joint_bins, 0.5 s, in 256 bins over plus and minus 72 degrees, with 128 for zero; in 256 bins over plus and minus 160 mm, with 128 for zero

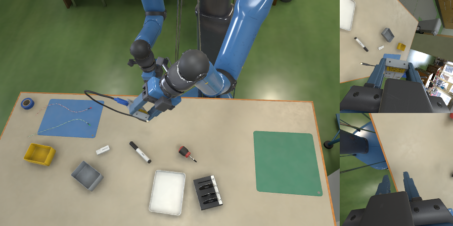R joints -19 -19 133 11 -111 -80, 283 -103 152, -3 17 -98, 97 24 1, 34. L joints -9 28 125 32 -112 63, 556 31 445, 45 -56 -69, 33 -62 72, 50. Torso joints 770. Base. Camera 830 332 1100, -40 -30 -87, -44 89 -10

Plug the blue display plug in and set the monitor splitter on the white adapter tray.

128 128 128 128 128 128 92 135 156 79 118 128 117 108 128 128 128 128
